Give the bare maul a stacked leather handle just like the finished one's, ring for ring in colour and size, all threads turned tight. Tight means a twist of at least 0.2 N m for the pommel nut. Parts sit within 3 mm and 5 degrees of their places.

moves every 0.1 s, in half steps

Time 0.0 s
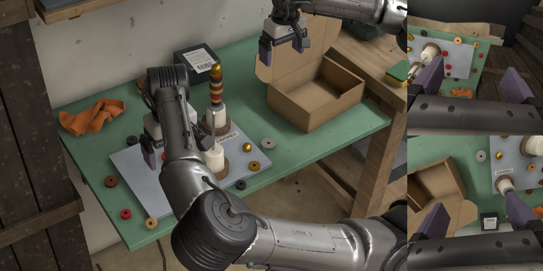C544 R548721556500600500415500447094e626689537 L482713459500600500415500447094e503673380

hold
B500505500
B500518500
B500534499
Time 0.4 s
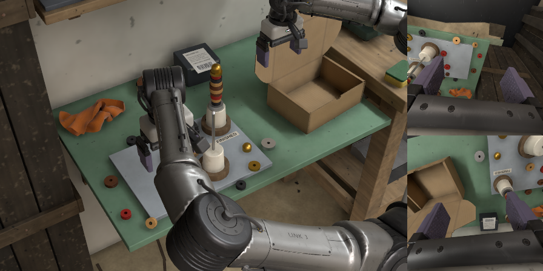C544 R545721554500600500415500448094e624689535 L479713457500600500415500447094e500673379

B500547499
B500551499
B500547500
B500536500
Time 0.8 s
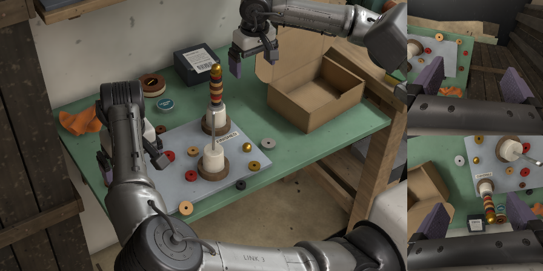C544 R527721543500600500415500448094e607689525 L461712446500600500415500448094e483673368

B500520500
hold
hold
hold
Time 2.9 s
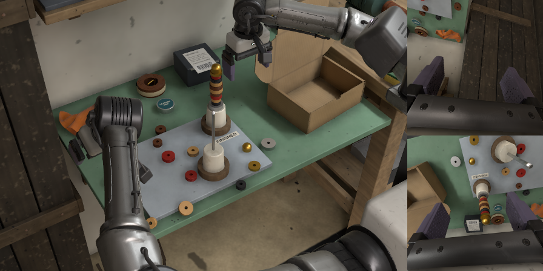C544 R524721541500600500415500448094e603690522 L447696452463578551419500441094e481679352

L481430518552504534500e504530462
L489428517551508539500e506530463
L499430516546512543500e506528466
L507434514543516548500e508524469
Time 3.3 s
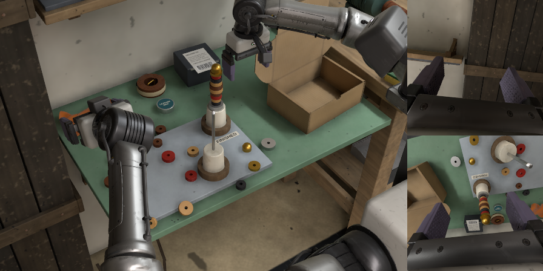C544 R524721541500600500415500448094e603689522 L445681456450542576415496447094e482685345

L517442511539520550500e509524468
L523450506534524554500e508528469
L520458499524524557500e503534473
L509470494515520563500e500538478
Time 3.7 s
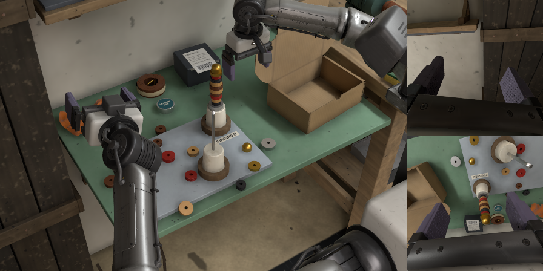C544 R524721541500600500415500448094e603689522 L449671456455505589414471458094e484690338

L499482490509514566500e497540483
L497496491503510567500e494542487
L502504494499510569500e492544490
L508514498496512572500
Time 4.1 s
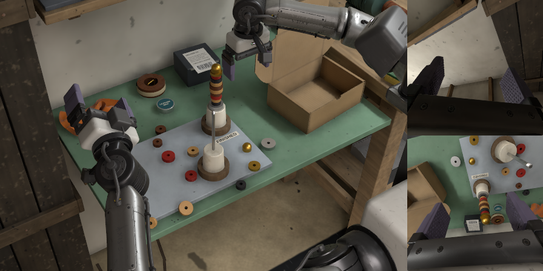C544 R524721541500600500415500448094e603689522 L449671455467483593435433464094e483699335

L517524504493512572500
L524534511489512570500
L530542516487514570500
L534552518485516569500
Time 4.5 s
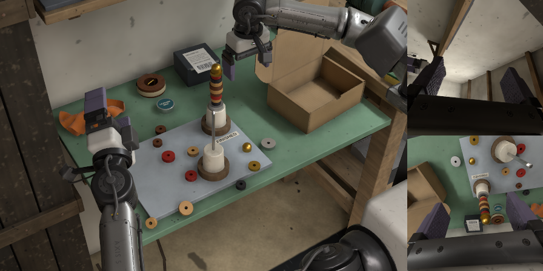C544 R524721541500600500415500448094e603689522 L455678457488478597475406476094e481707335

L537560520482518570500e487532513
L539568524481518569500e484534516
L538576526478520569500e484530516
L537582524479520568500e484526516
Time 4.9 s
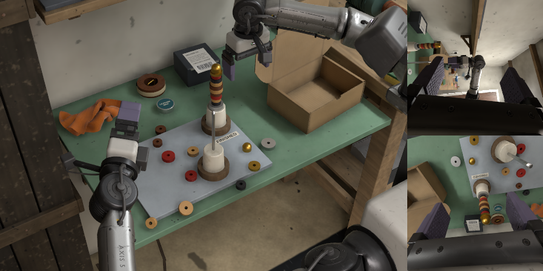C544 R524721541500600500415500448094e603689522 L463693462510492599523403490094e478714338

L532582521478520565500e485520519
L531584518477520564500e485516519
L523586516473520562500e485514519
L518584512474520560500e485512519
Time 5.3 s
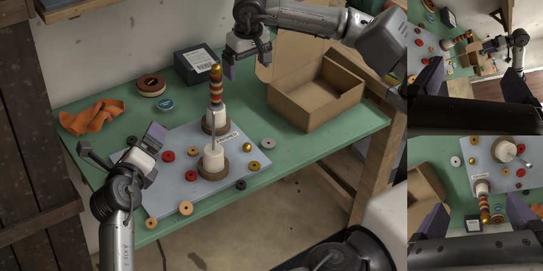C544 R524721541500600500415500448094e603689522 L468709466522513597559419498094e475718342

L512582511475518555500e488510521
L507576507476516554500
L499572504476516551500
L496566502476516547500
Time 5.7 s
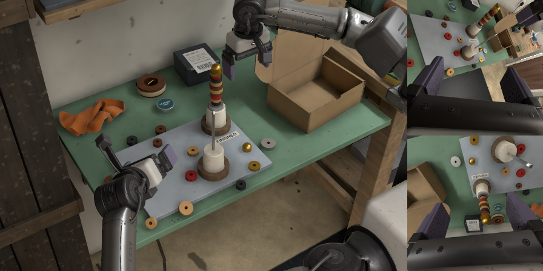C544 R524721541500600500415500448094e603690522 L470727467523542588588453500094e473720346

L493560500478514543500
L489552498479512542500
L488544497480510537500e494500516
L485538497482510531500e494498516
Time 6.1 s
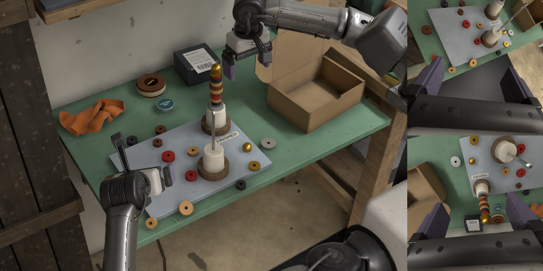C544 R524721541500600500415500448094e603689522 L468738467515560579598480496094e471721350

L486532496484508528500e492500512
Re501502498 L486528496486506524500e497494508
L489520495489506519500e498494506
L488514497491504518500e498494506
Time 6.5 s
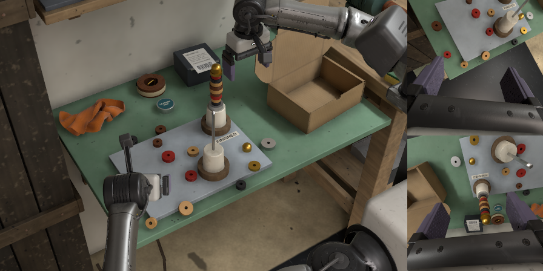C544 R525721541500600500415500448094e603689522 L465743466509568572600495493094e470720352

L489512498493502514500e498496503
L497508498496502507500e499498502
L498504499
hold
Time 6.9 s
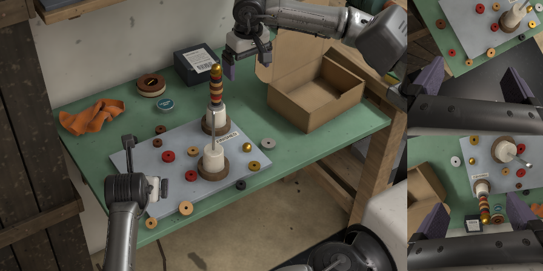C544 R524721541500600500415500448094e603689523 L464744466506571570600500492094e470719352

hold
hold
R504510501498504499474
R507522500497510498500
R513542502492524497500
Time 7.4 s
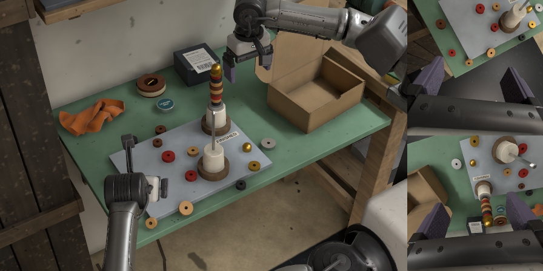C544 R525724541501600498412500452094e604690523 L464744466506571571600499492094e470719352

R519560501487538494500
R522570503481554492500
R521570502477562494500
R518566505475566498500
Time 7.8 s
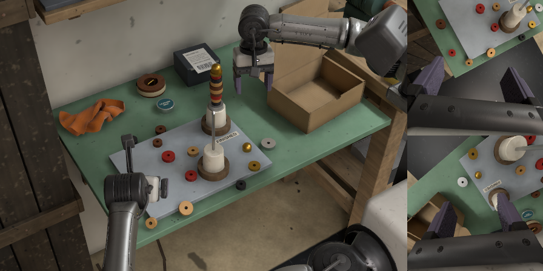C544 R529737542502599486401500485068e607698529 L464744466506571571600499492094e470719352

R517562507474566499500
R516558506474566502500
R514556507475568505500
R516554508476568511500e565534536
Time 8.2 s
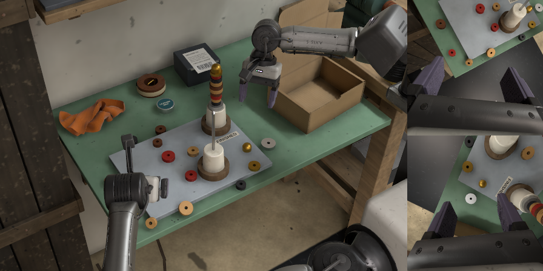C544 R533750543489595469406500533068e616707536 L464744466506571571600499492094e470719352

R517554511477566513500
R517554511480566516500
R517556511482566517500
R519558511482566519500
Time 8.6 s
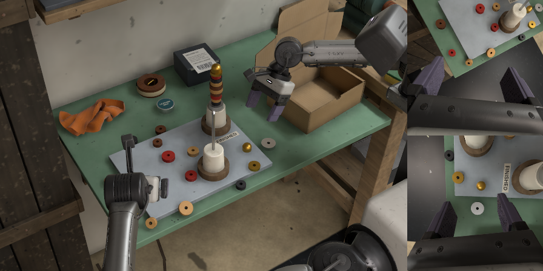C544 R536763545460586468437500578068e632715542 L464744466506571571600499492094e470719352

R522562514486568522500
R522568514490568522500
R520572513492564523500e559514508
R513570509494554520500e531504504
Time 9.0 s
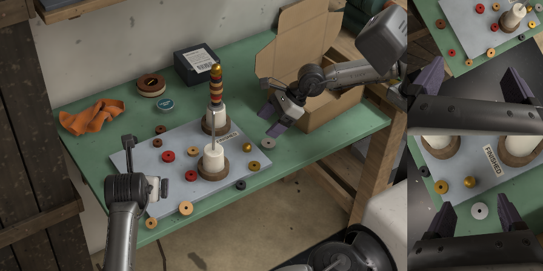C544 R541778548436575487480500598068e648720545 L464744466506571571600499492094e470719352

R507562507496540517500e509498501
R499546504498526511500e494500501
R496530502498514506500e491500499
R497514501e493498500
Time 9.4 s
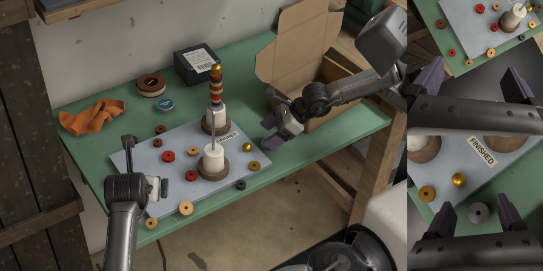C544 R541787549429571497497500600068e648720545 L464744466506571571600499492094e470719352

R499504502500502500500e497498501
hold
R500500500
R500500500500500500460
R500512500500500500460
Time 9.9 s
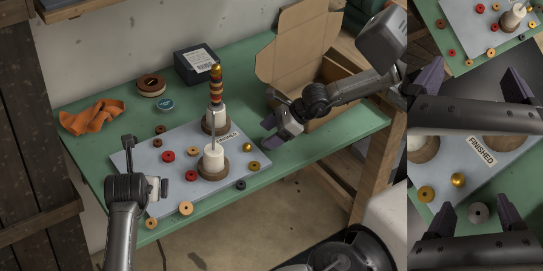C544 R541787549429571498497500600068e648720545 L464744466506571571600499492094e470719352

R500526500500500500460
R501530498
R501522498
R500512500501500498460
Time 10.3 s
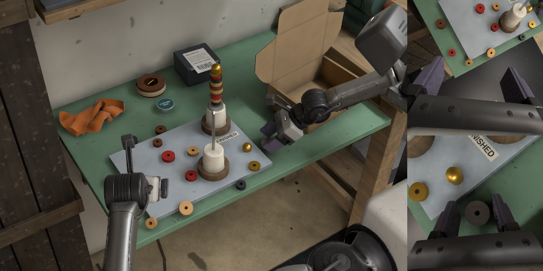C544 R541792549429571498497500600055e647723545 L464744466506571570600499492094e470719352

R500504500500500500460
R500500500500500500460
hold
hold
hold
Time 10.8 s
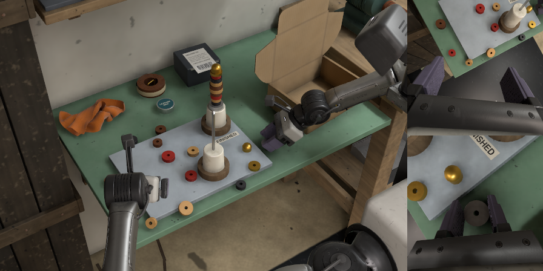C544 R541793549430571498497500600040e647724545 L464744466506571571600499492094e470719352

R498490499 L499508504497492501460
R497476498 L499518509494480501500
R489456495 L497528515488462499500
R480440487500498500500 L494536520484446499500
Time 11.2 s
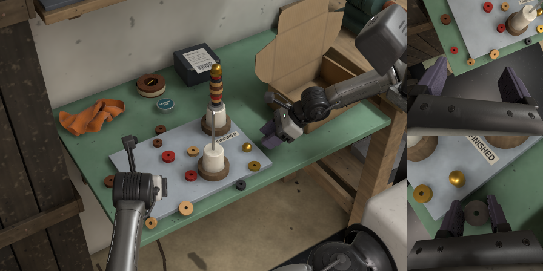C544 R540788548430571498497500600040e647721545 L464748468496574567600499506081e469719355

R468424479 L491536521481436497500
R465414474500496500500e477446494 L491534518482430495500
R462408470500496500500e478444493 L493532514482428491500
R462406467500496500500 L492530512483430489500
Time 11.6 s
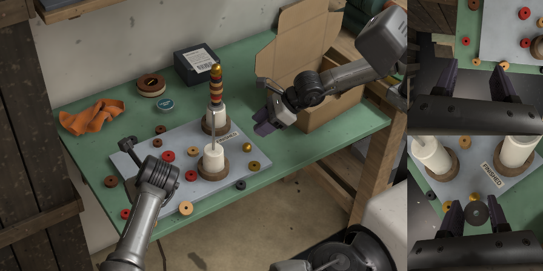C544 R533770543430571496495500600040e643711544 L462755471471583548585500553054e465720368

R458410465500496500500 L492528509484430487500
R455412463500494500500 L493528507487430484500e488498572
R452416461 L494526508489430483500e492498567
R448420456500496500500 L494526506491432482500e493500560
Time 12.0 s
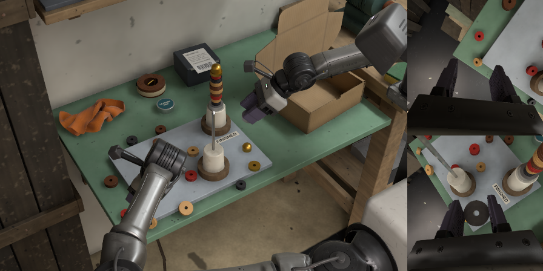C544 R525754536430571494492500600040e636701541 L460760473462589525554499584054e462720383

R445426453500496500500 L497528505492432480500e497506555
R443428455 L498526503494430479500e499508545
R451440462501498503500 L499526502499430480500e501510539
R461454469 L500528500502432479500e501512524
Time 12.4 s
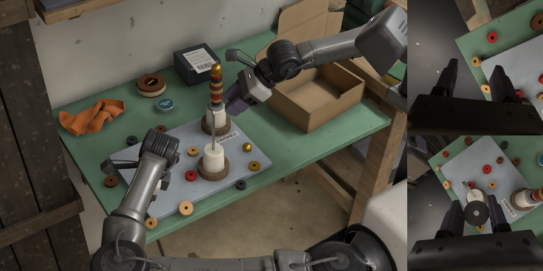C544 R513738527430571493490500599040e626694537 L460766474469595502505500600054e462722393

R473468479500498500500 L503530499504432479500e501514520
R483480486 L503530502506432480500
R492490494 L503530502509432482500
L506532499511432483500
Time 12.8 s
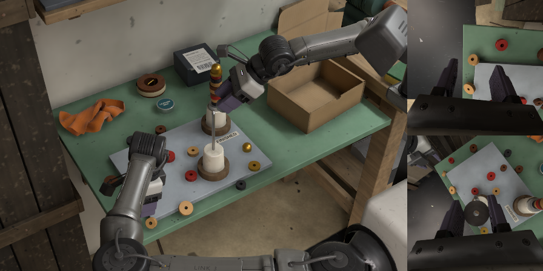C544 R508732523430571492488500599040e622692534 L460772474485599494457499590054e462725395

L507536497513430484500
L507538500514432486500
L507542497516434487500
L506542494517440489500
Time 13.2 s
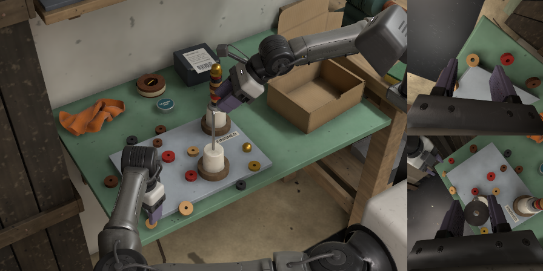C544 R508732523430571492488500599040e622692534 L462781474500600501415499553054e462729392

L504534493512456493500
L501522496507474497500
L500510500
hold
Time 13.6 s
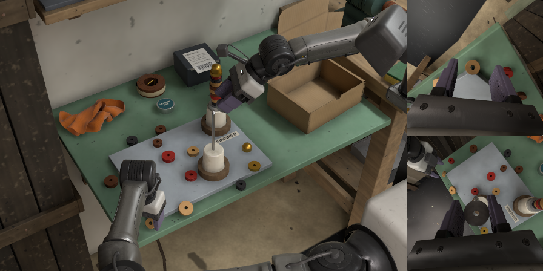C544 R508732523430571492488500599040e622692534 L462787473502600507405500532054e463732388

hold
R488500499 L500500500
R475500498
R469502496
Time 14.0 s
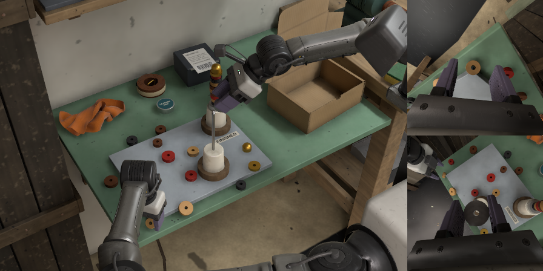C544 R506732523430571492489500599040e619693534 L462787473502600507405500533054e463732388

R472504496
R481504497
R489506498
R496512499
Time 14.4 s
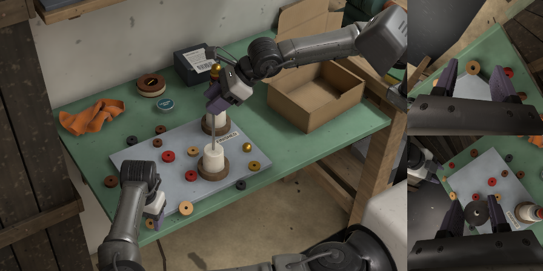C544 R501733522430571492488500599040e615694532 L462787473502600507405500533054e463732388

R498518499
R500524500
R500526500
R500518500
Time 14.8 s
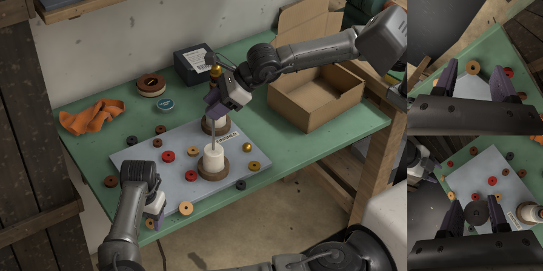C544 R501737522430571492489500599040e615697533 L462787473502600507405500533054e463732388

hold
hold
hold
R500508500
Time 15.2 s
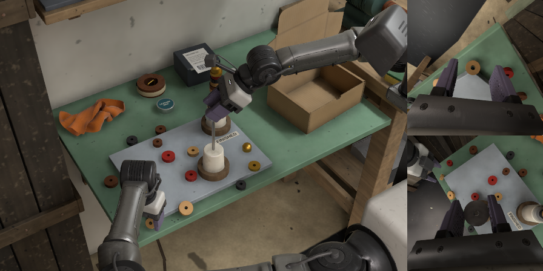C544 R501739522430571492489500599040e615697533 L462787473502600507405500533054e463732388

R500522500
R500544500
R500560500
R500578500e489530502
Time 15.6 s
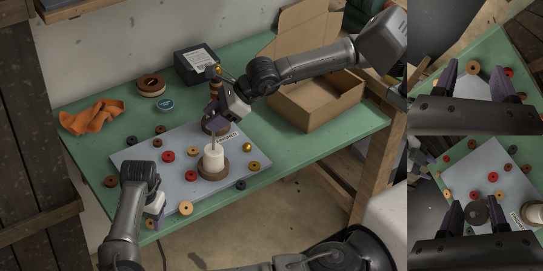C544 R501747522430571492489500599040e614701533 L462787473502600507405500533054e463732388

R500586500
R500586500
R502574501
R502554501
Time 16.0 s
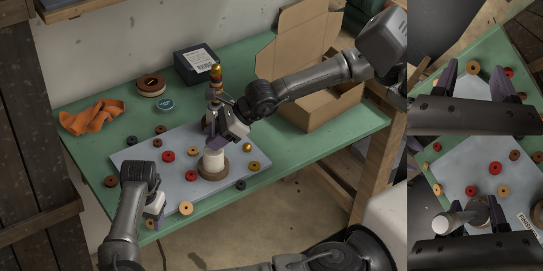C544 R501764522430571492488500599040e612709534 L462787473502600507405500533054e463732388

R502536501
R500516500
hold
hold
R500502500500500500514
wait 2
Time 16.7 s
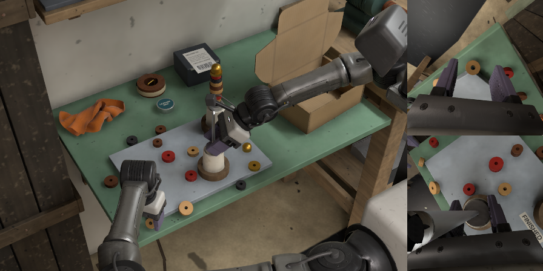C544 R501769522430571492488500599040e611711534 L462787473502600507405500533054e463732388

hold
hold
R500500500
R507494500500504500500
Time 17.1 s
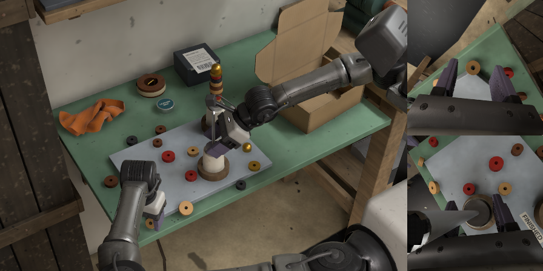C544 R501769522430571492489500599054e611711534 L462787473502600507405500533054e463732388

R516490501500510500500
R529492500501520503500e518468505
R536496497501530503500e527486511 Le499492497
R540506491501538503500e528514516
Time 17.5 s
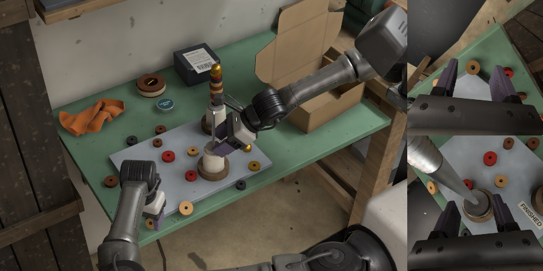C544 R507768522429570502502499600054e615707535 L462787473502600507405500533054e463732388

R537514484499550504500e519542515
R535522480500558507500e504552508
R533526476502564508500e483546496
R531528472504566508500e461540483
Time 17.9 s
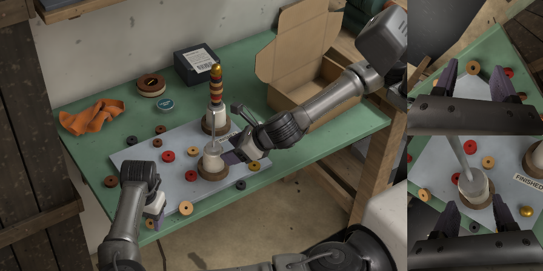C544 R515772518432567530541500591054e616716537 L462787473502600507405500533054e463731388

R529534471504568508500e447540474
R526540472506564506500e440544467 Le500504500
R522548478505556503500e446548466
R514544486503544502500e453544466
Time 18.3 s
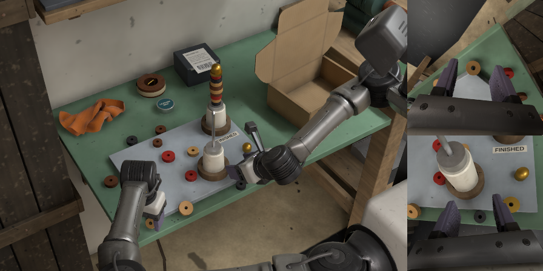C544 R520779512448563557574500567054e605725531 L462787473502600507405500533054e463731388

R507536497502528501500
R502522501502516501500
R501512503
R500504500
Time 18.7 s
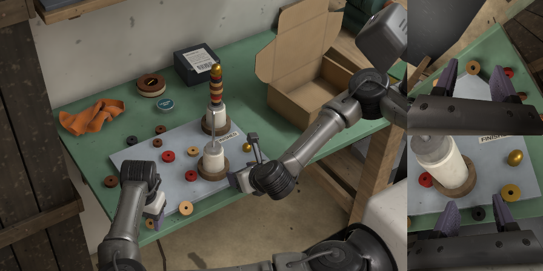C544 R521785512459561567585500552054e601730527 L462787473502600507405500533054e463731389

hold
hold
R500516500501500498460
R502532501501500498460
R500536500500500500460
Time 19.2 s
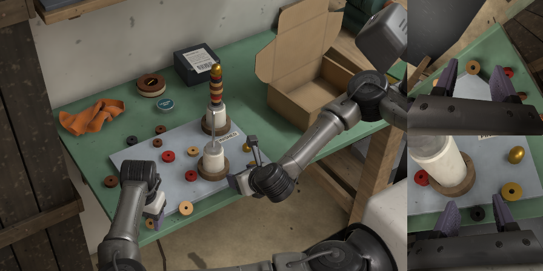C544 R521789512459561568585499552054e601732527 L462787473502600507405500533054e463731389

R500528500
R500514500
R500506500500498500460
R500500500500498500463
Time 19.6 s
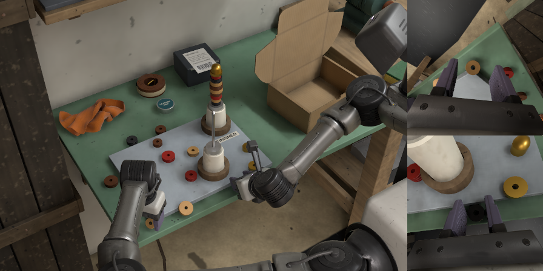C544 R521792512459561568585500552032e601734526 L462787473502600507405500533054e463731389

hold
hold
hold
hold
R500490500
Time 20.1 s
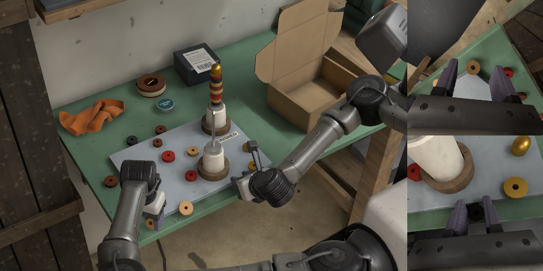C544 R521792512458561567585500553027e601734527 L462787473502600507405500533054e463731389

R500478500500498500500
R500458500500492500500
R501438498500484500500e515452517
R501418498498476499500e528432526
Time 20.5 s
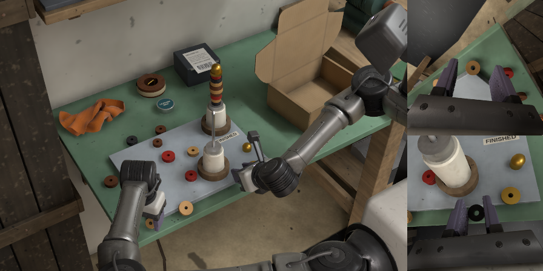C544 R521782511453561564580500560027e603728529 L462787473502600507405500533054e463731389

R500408500498470499500e537428527 Le500506500
R499406502500466500500e546430528
R498412503500464500500e548436525
R494416506500464500500e547440519
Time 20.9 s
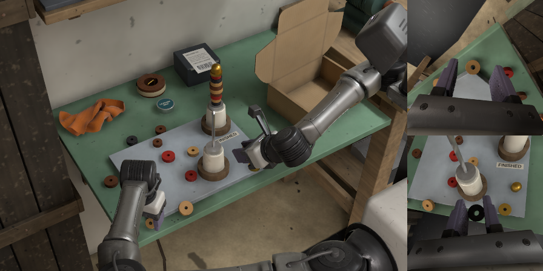C544 R521763512439562550563500578027e612714534 L462787473502600507405500533054e463731388

R491420511500464500500e548442515
R486418514500464500500e547444512
R481416518500464500500e540448508
R471416522499466502500e534448503
